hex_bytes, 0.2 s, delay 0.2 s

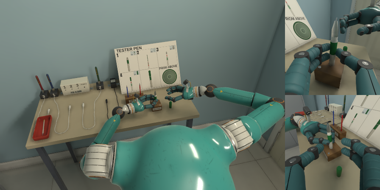R 107 750 934, -91 29 29, 29 -2 96, 36, tips 0 -27 146, 12 26 146, -12 26 146. L 25 792 945, 87 5 50, 50 0 -87, 8, tips 0 14 145, 12 -11 147, -12 -12 146. Base. Camera 863, -4 62 78, 100 6 0

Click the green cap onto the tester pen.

6DD85074B8FE7207ACB668008008008008008008008008008017FA803800800800FFF800800800800800800800800800800800800
